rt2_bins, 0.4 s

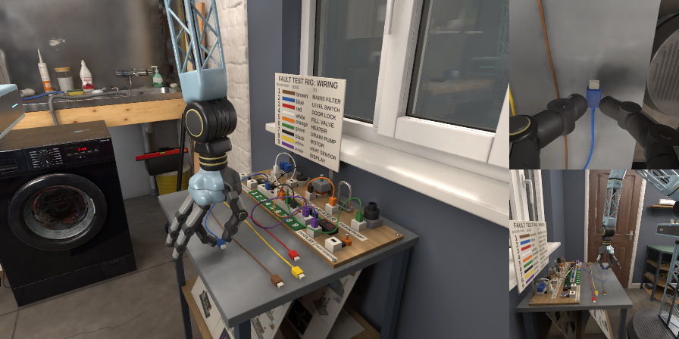R 543 -106 39, 0 0 -100, -100 -1 0, 12, tips 0 -20 175, 30 107 170, 0 16 178, -30 107 170. Base. Camera 354 -707 447, 40 84 -36, 90 -44 -2

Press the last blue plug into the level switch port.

0 149 114 166 128 128 110 255 128 128 128 128 127 129 128 128 128 128 126 129 128 128 128
